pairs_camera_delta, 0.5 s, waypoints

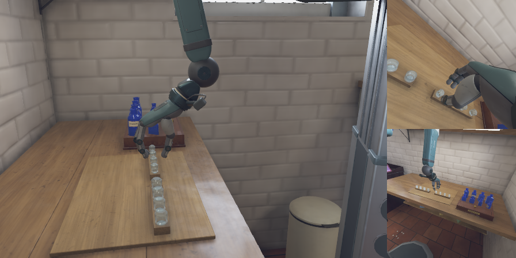R -98 59 808, -4 96 27, -100 -4 -2, 30, tips 15 24 124, 24 69 125, 6 69 125. Camera 1159, 0 -96 -28

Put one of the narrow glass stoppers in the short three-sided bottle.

position x=-1 y=+38 z=+6 rotation rx=+0.0 ry=-0.7 rz=-0.2 grip=+1 thumb thumb_x=+1 thumb_y=+0 thumb_z=+0 index index_x=+0 index_y=+0 index_z=+0 middle middle_x=+0 middle_y=+0 middle_z=+0
